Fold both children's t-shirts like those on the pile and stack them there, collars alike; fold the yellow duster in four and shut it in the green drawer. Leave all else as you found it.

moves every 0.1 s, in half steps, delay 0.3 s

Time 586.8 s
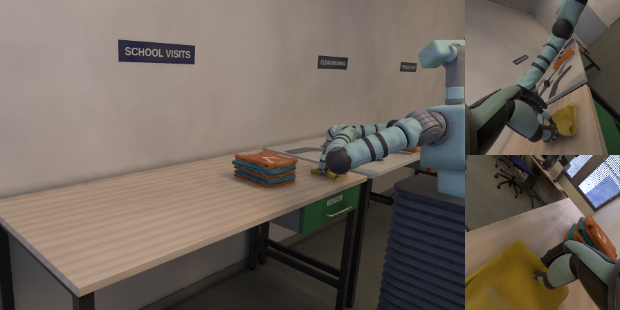C513 R619625714503600503433505426001t513534603i517548604m503547604e703569727 L630595682510590542481543412034t513483605i518437606m503437606e596575575

R508472504
R510470506
R510470506
R510472506
R508474506
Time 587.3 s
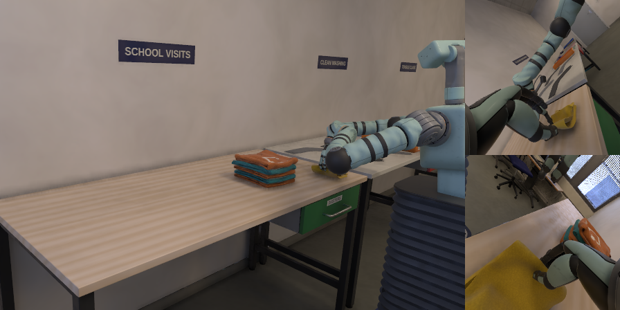C513 R620619715503600503433505426001t513534603i517548604m503547604e704565730 L630595682510590542481543412034t513483605i518437606m503437606e596575575

R506484502
hold
hold
hold
hold
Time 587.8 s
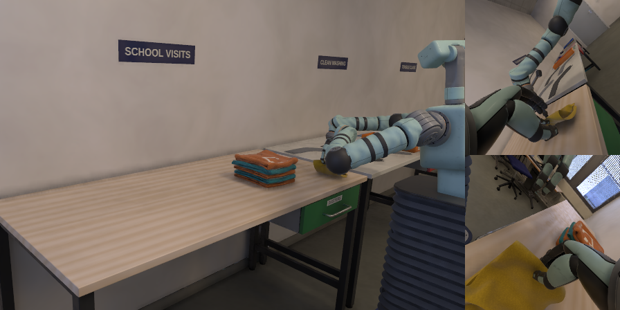C513 R621613716503600503433505426001t513534603i517548604m503547604e706562732 L630595682510590542481543412034t513483605i518437606m503437606e596575575

hold
R506484504500500502500
R510472508
R512470510
R512470510498500502500
R512472510
R512470508
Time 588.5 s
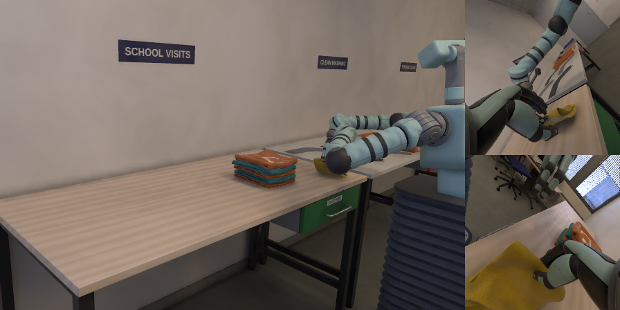C513 R622610718502600503433504426001t513534603i517548604m503547604e708560734 L630595682510590542481543412034t513483605i518437606m503437606e596575575

R510466506
R510462506498500502500
R508460504
R508460504498500502500
R508460504
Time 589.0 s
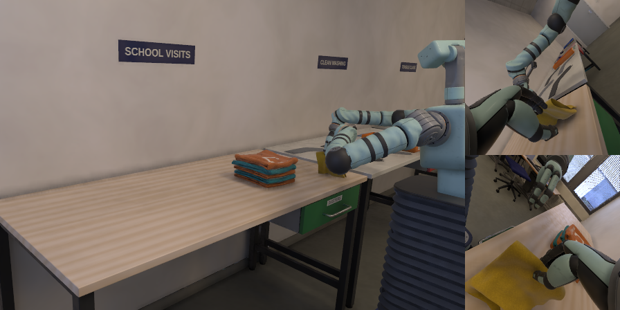C513 R625603720501600502433503426001t513534603i517548604m503547604e710557736 L630595682510590542481543412034t513483605i518437606m503437606e596575575

R508462502498500502500
R506476500
R504490500
hold
hold
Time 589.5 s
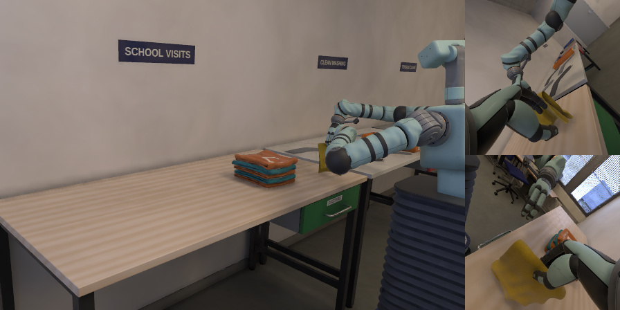C513 R626593721499600501433500426001t513534603i517548604m503547604e713553738 L630595682510590542481543412034t513483605i518437606m503437606e596575575

hold
hold
hold
hold
hold
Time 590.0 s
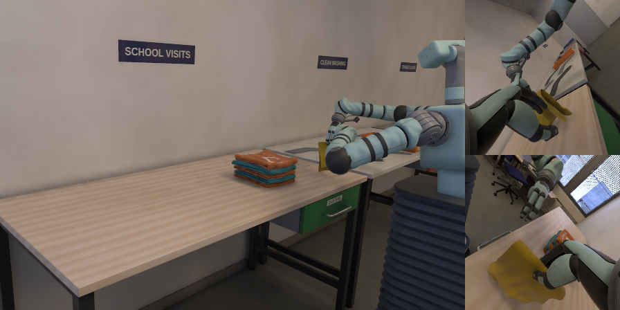C513 R626592721499600500433500426001t513534603i517548604m503547604e713552738 L630595682510590542481543412034t513483605i518437606m503437606e596575575

hold
hold
hold
hold
hold
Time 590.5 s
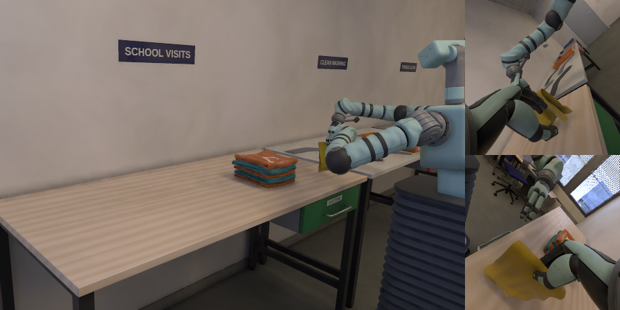C513 R626592721499600500433500426001t513534603i517548604m503547604e713552738 L630595682510590542481543412034t513483605i518437606m503437606e596575575

hold
hold
hold
hold
hold
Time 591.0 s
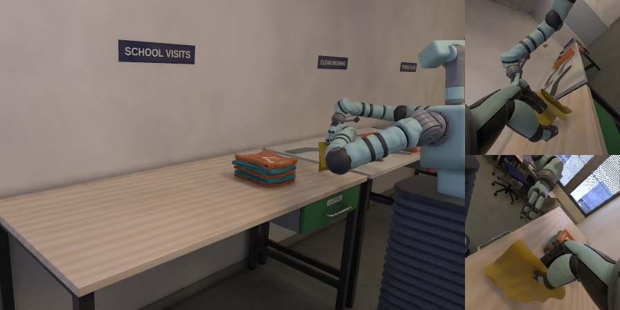C513 R626592721499600500433500426001t513534603i517548604m503547604e713552738 L630595682510590542481543412034t513483605i518437606m503437606e596575575

hold
hold
hold
hold
hold
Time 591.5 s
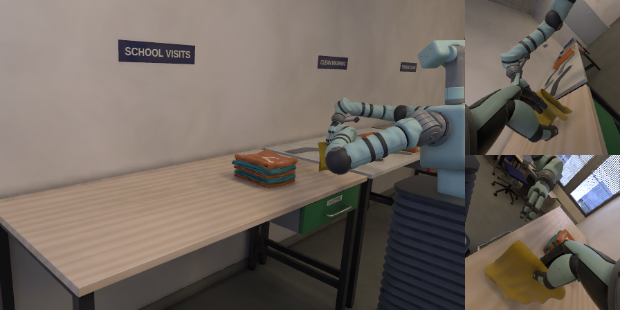C513 R626592721499600500433500426001t513534603i517548604m503547604e713552738 L630595682510590542481543412034t513483605i518437606m503437606e596575575

hold
hold
hold
hold
B498500500
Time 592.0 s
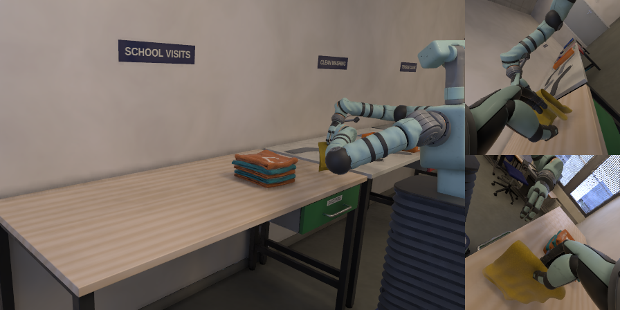C513 R626592721499600500433500426001t513534603i517548604m503547604e713552738 L630595682510590542481543412034t513483605i518437606m503437606e596575575

B491500500
B479500500
Ri500491497 B467500500
B456500500
Rt501511496 B448500500
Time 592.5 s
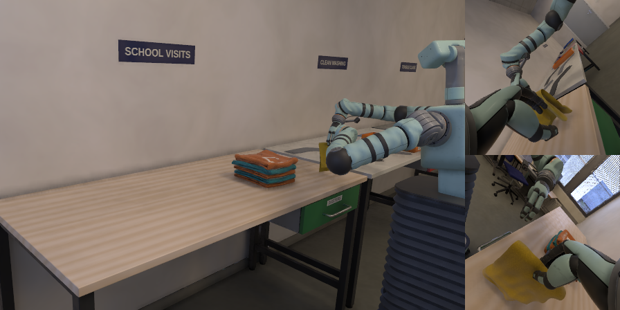C513 R627592720500600500433500426001t513534603i517548604m503547604e714552737 L631595681510590542481543412034t513483605i518437606m503437606e597575574

L504496496 B442500500
Rm500496499 B439500500
B438500500
Rt501512495 B440500500
B445500500
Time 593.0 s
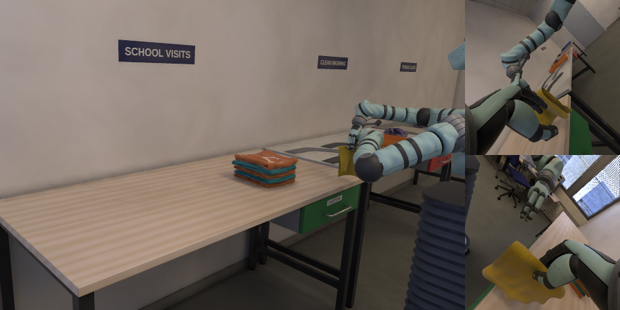C513 R651592697499600500433500426001t513534603i518547605m503547604e737552714 L654594658510590542481543412034t513483605i518437606m503437606e620575551

B452500500
Rm501496498 B461500500
B472500500
B485500500
Ri499491496
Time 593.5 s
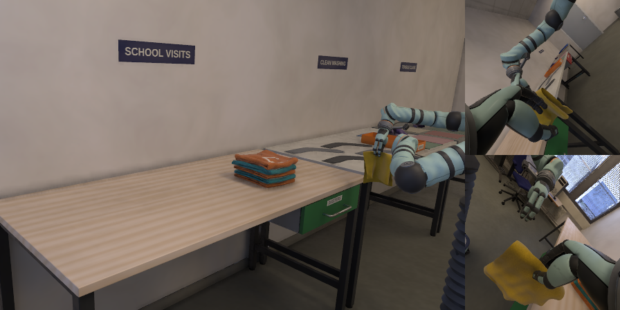C513 R671591677499600500433500426000t513534603i518547605m503547605e757553694 L675594637510590543481544412034t513483605i518437606m503437606e640575531

hold
hold
R506494496500500500500
hold
hold
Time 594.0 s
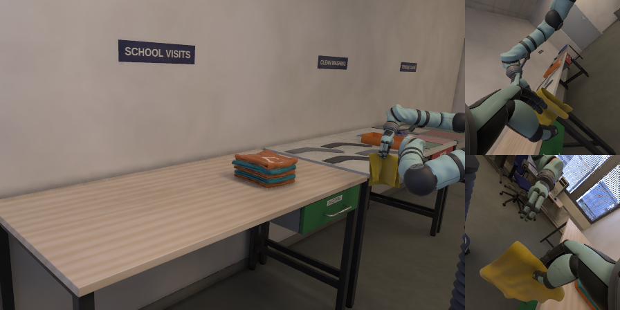C513 R673592675500600500433500426000t513534603i517547605m504547604e759553691 L676595636510590542481543412034t513483605i518437606m503437606e643575528

hold
hold
hold
hold
hold
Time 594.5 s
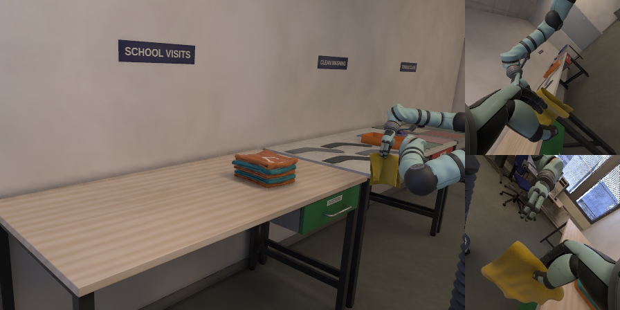C513 R673592674500600500433500426000t513534603i517547605m504547604e760553691 L677595635510590542481543412034t513483605i518437606m503437606e643575528

hold
L502502500
R502494500e496506502 L502508500e496504504
Re496510506 L502514500e492510504
Re496512510 L500520500e490518506
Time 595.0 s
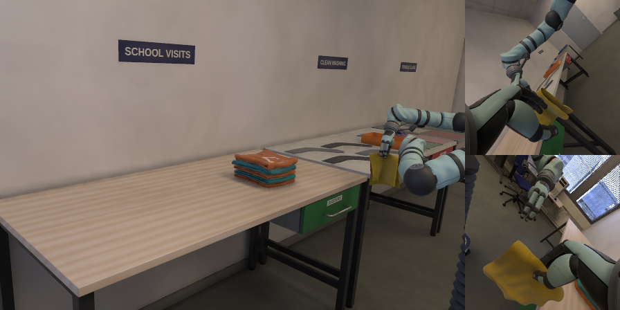C513 R673592674500600500433500426000t513534603i517547605m504547604e760552691 L677595635510590542481543412034t513483605i518437606m503437606e643575528

R502494498e496514512 L500524500e490524506
Re496518514 L502530498e490532506
Re494520514 L502532498e488536506
Re494522516 L502534500500500500500e488540508
Re494522516 L502536500e488542510
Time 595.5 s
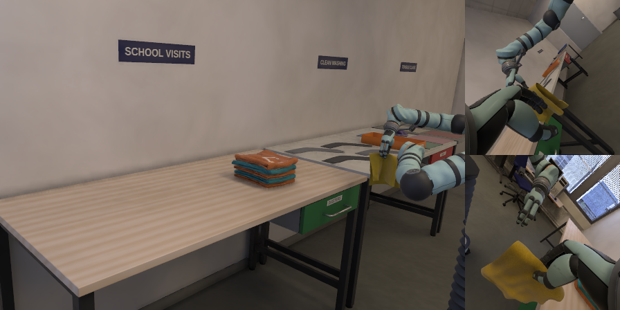C513 R673592674500600500433500426000t513534603i517547605m504547604e759556694 L676602635510590542481543412034t513483605i518437606m503437606e640581529

Re492522516 L504536500e486542508
Re492524516 L502536498e486542510
Re492524514 L502534498e486542508
Re490524512 L502530498e488540510
R502496500e490520510 L504524500e488534510
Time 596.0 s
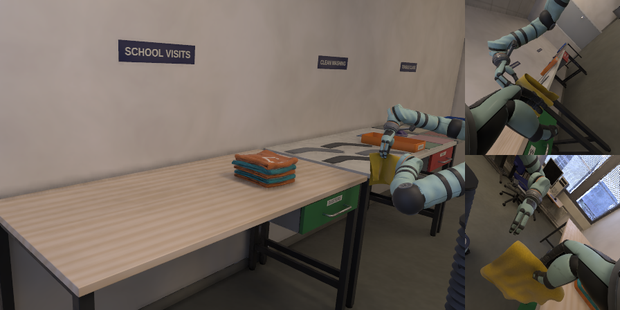C513 R673591674499600500433500426000t513534603i517547605m504547604e758562699 L676614635510590542481543412034t513483605i518437606m503437606e637593530

R504498498e492518508 L504522498e490528508
R504498498e492516506 L502518498e492522506
Re492514504 L502510498e494516506
R502500500 L504504498e496510504
Le498502504
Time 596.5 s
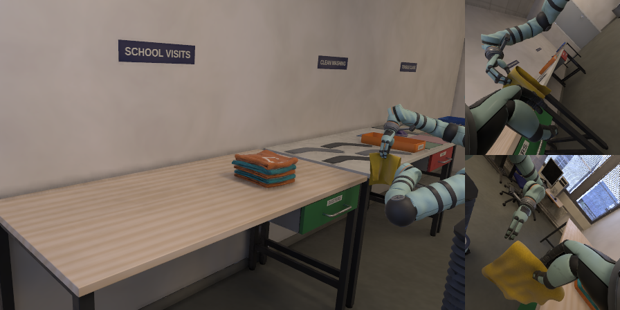C513 R673592675499600500433500426000t513534603i517547605m504547604e757566702 L676621635510590542481543412034t513483605i518437606m503437606e634601531

L502498500
hold
hold
hold
hold
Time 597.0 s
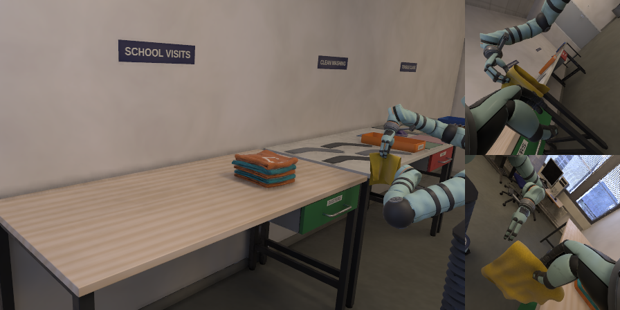C513 R674592675499600500433500426000t513534603i517547605m504547604e757568703 L677622635510590542481543412034t513483605i518437606m503437606e633602532

R502498498
L498500500504496500500t500503500i500497500m500497500
L484514504512486498500
L470526505518478496500t500503500
L464530507520474494500
L464530507522472494500
L464530507522470496500
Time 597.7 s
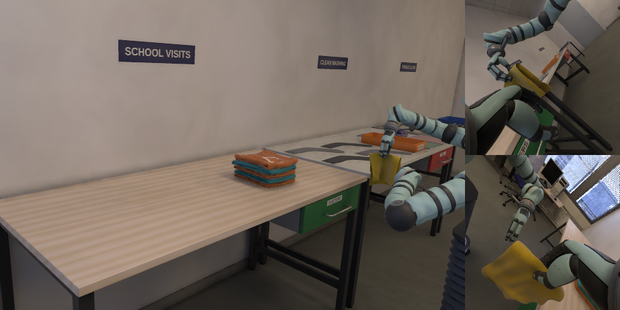C513 R673592675500600500433500426000t513534603i517547605m504547604e757568703 L674624636508587548488549414038t513486605i518435606m503435606e637610528

L464530507522470496500
L464530507522470496500
L464530507522472496500
L464530509522472496500
L462530511522472498500
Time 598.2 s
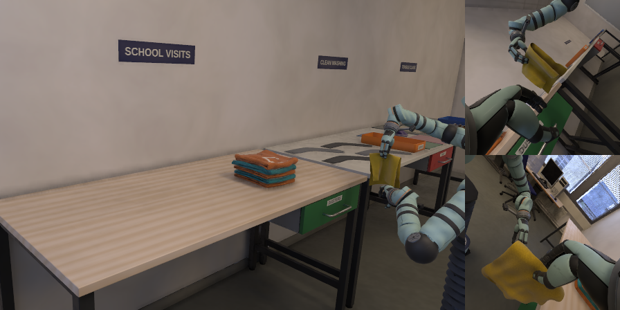C513 R673592674500600500433500426000t513534603i517547605m504547604e757568703 L663633639497575566512565425040t513487605i518434606m503434606e656632521

L456532519524474504500
L451532529526476509500
L449530533526476511500
L447530533526476511500
L447532531524478510500
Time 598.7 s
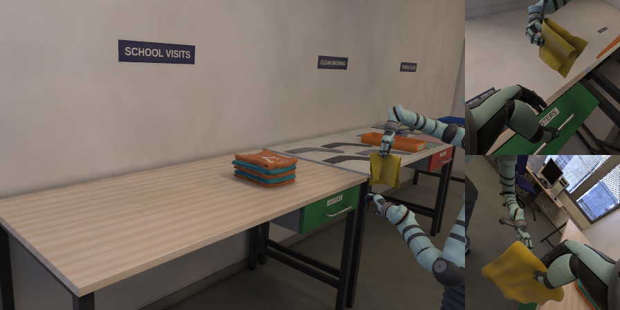C513 R673592674500600500433500426000t513534603i517547605m504547604e756568703 L650641643480560578529580446040t513487605i518434606m503434606e681649527

L457528527520480510500
L480514516512488506500
hold
hold
hold
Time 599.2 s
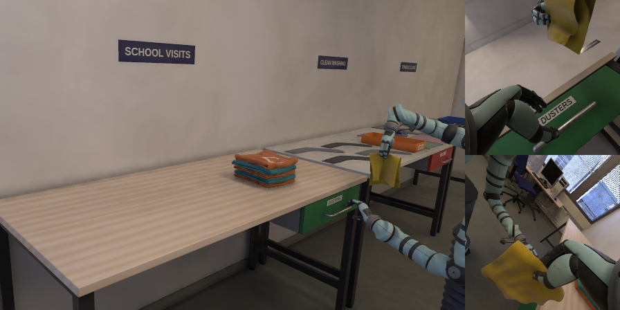C513 R673592675500600500433500426000t513534603i517547605m504547604e756568703 L637649651461541582529591469040t513487605i518434606m503434606e697654545

L500498500
hold
hold
L490506516
L479516532
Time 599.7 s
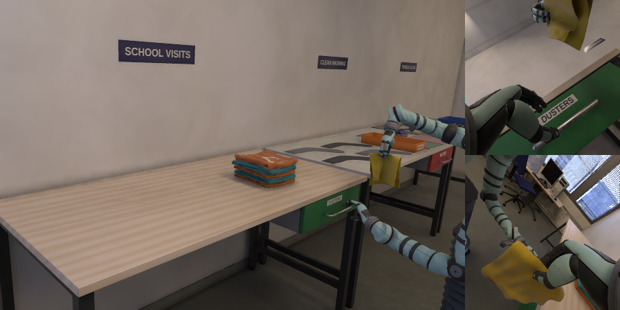C513 R674592675500600500433500426000t513534603i517547605m504547604e757568703 L636650652459539582529591471040t513487605i518434606m503434606e699654547

L475518538
L475516536502498498500
L483512526
L492506516500500500500
L494504514
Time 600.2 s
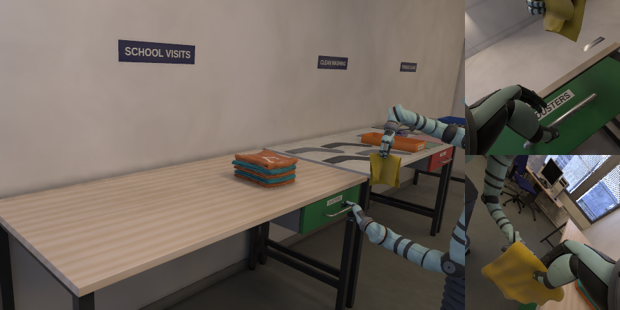C513 R673592675500600500433500426000t513534603i517547605m504547604e756568703 L631654659459539583529591471040t513487605i518434606m503434606e695653557

L492504514
L492504514
L494504512
L498500508
hold
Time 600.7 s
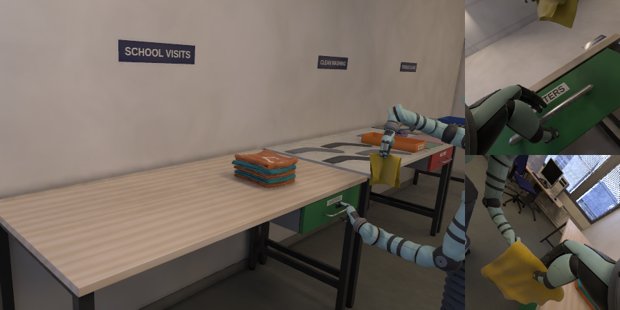C513 R674592675500600500433500426000t513534603i517547605m504547604e757568703 L628656664459538583529591472040t513487605i518434606m503434606e693652562

hold
hold
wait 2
L498498496
hold
hold
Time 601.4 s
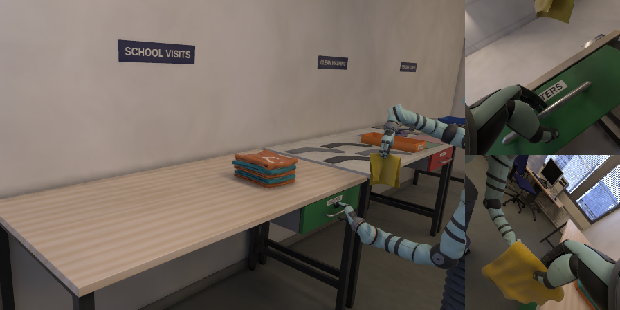C513 R674592675500600500433500426000t513534603i517547605m504547604e757568703 L627657666459539583529591472040t513487605i518434606m503434606e693652564

hold
Lt500494500i500506500m500506500
hold
Li500506500m500506500
Lt500495500i500506500m500506500
Lt500496500i500506500m500506500
Lt500496500i500506500m500506500
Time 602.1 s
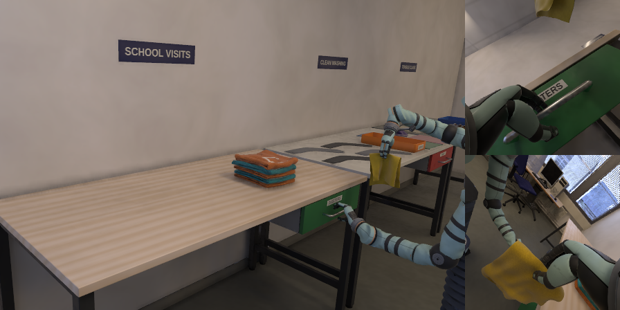C513 R674592675500600500433500426000t513534603i517547605m504547604e757568703 L627657666459539583529591472030t513482605i518439606m503439606e692652563

Lt500495500i500507500m500506500
Lt500495500i500506500m500506500
Lt500495500i500507500m500506500
Lt500495500i500507500m500506500
Lt500495500i500507500m500506500
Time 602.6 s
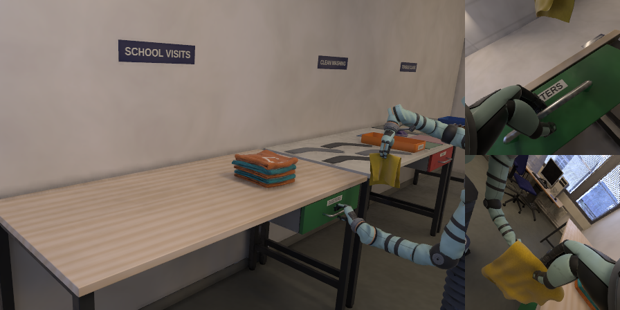C513 R674592675500600500433500426000t513534603i517547605m504547604e757568703 L627657666459539583529591472016t513476605i518448606m503448606e692652563

Lt500495500i500506499m500506499
Lt500495500i500503499
Lt500495500
Lt500498500i500505499
Lt501486494i498516494m501504498
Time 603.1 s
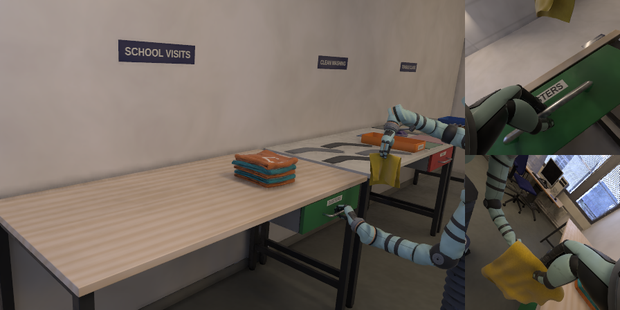C513 R674592675499600500433500426000t513534603i517547605m504547604e757568703 L627657666459539583529591472003t513470605i518453607m503456606e692652563

Lt503473485i497525488m501509495
Lt505465478i497530483m501511493
Lt505468480i498530483
L506496492
L512496488t504470481m500505497
